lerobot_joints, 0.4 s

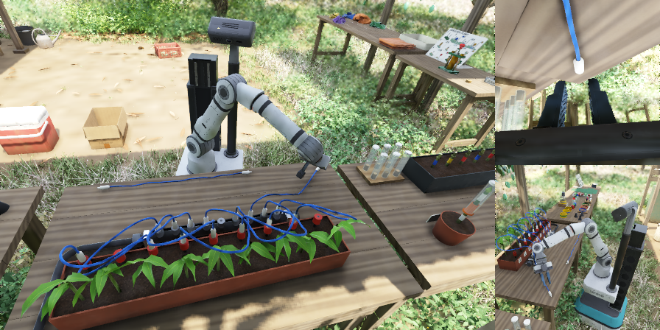R joints -52 25 86 44 76 73, 282 532 62, -55 40 -73, -58 -82 -2, 23. Torso joints 186. Base. Camera 1111 208 726, -77 3 -64, -2 100 6
{"j1.pos": -52.1, "j2.pos": 24.7, "j3.pos": 86.5, "j4.pos": 44.4, "j5.pos": 75.6, "j6.pos": 72.8, "grip.pos": 21, "t1.pos": 186.3, "forward.pos": 0.0, "left.pos": 0.0, "turn_left.pos": 0.0}

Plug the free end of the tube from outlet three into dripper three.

{"j1.pos": -51.7, "j2.pos": 25.6, "j3.pos": 88.8, "j4.pos": 47.0, "j5.pos": 74.1, "j6.pos": 70.9, "grip.pos": 21, "t1.pos": 186.3, "forward.pos": 0.0, "left.pos": 0.0, "turn_left.pos": 0.0}
